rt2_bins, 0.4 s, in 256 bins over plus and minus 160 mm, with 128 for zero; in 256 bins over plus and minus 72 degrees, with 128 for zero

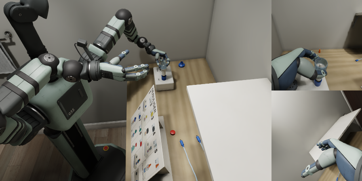R 427 86 1379, 39 92 -2, 91 -39 -11, 81, tips 13 -10 103, 18 89 104, 3 90 105, -11 90 102. L 311 552 980, 51 -63 -59, -77 -64 1, 34, tips 13 -13 105, 20 -59 105, 6 -60 105, -8 -36 46. Base. Camera 717 -341 1755, -42 57 -70, 87 48 -12

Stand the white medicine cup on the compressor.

0 128 128 128 128 128 128 0 128 128 128 128 128 128 128 128 128 128 128 128 128 128 114 128 128 128 194 128 128 128 128 128 128 128 128 128 128 128 128 128 128 128
